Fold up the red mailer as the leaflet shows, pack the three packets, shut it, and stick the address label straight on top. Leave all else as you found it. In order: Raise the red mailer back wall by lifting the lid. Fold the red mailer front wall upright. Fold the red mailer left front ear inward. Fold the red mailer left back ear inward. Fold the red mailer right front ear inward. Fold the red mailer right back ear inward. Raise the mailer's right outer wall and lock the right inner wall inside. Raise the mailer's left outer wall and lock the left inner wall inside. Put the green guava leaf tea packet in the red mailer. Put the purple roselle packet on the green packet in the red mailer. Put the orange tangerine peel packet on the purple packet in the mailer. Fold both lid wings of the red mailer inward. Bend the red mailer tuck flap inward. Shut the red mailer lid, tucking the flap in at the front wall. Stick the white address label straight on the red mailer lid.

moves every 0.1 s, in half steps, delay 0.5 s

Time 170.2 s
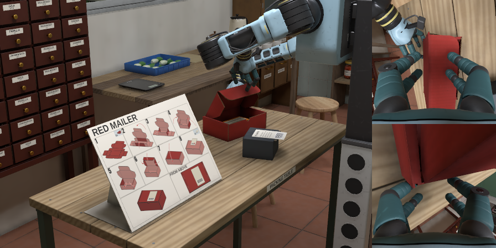C519 R543674785468583454436445445045t519470631i519531632m481530631r481469631e625598783 L555636757510588546562530428045t519531631i519469631m481469631r481531631e519585662

L500554500502500500500r500498500
L503554495512500509500e509522490
L509552490522500519500r500495500
Ri500499499 L512546484528500523500r500494500
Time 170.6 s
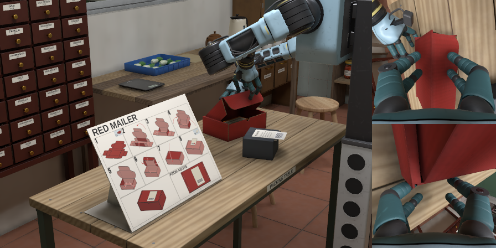C519 R543674785468583454436445445045t519470631i519531632m481530631r481469631e625598783 L557644755511589545563529428045t519531631i519469631m481469631r481534631e521588660

L517536481517500514500r500492500
L517528479500500498500r500492500
L512526484478500481500r500492500
L506528491462500467500m500507500
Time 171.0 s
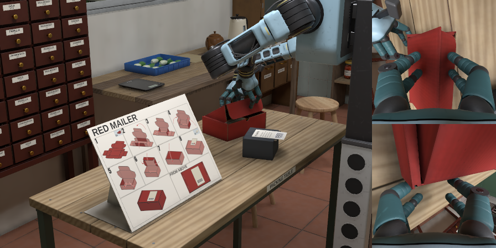C519 R543674785468583454436445445045t518470631i519531632m481530631r481469631e625598783 L557652755510588546562531428045t519531631i519469631m481469631r481537631e523592660

L503538497456500461500m500513501r500496500
L500548498458500462500m500517501r500497500
Ri500501500 L501552496466500470500i500502500m500522502r500501500
R500502502500500500500 L500502502500500500500t500502500i500502500m500526502r500505500
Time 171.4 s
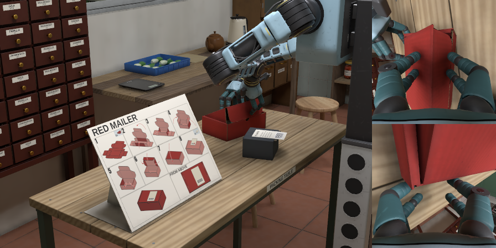C519 R542674785468583454436445445045t518469631i519530631m481530631r481469631e625598783 L560657752504585553560540431045t519531631i519469631m481461631r481531631e524596656

R500502500 L500502502503500503500m500530503
Li500503501m500533502r500504500
Li500501501m500530500r500502500
Lm500529497
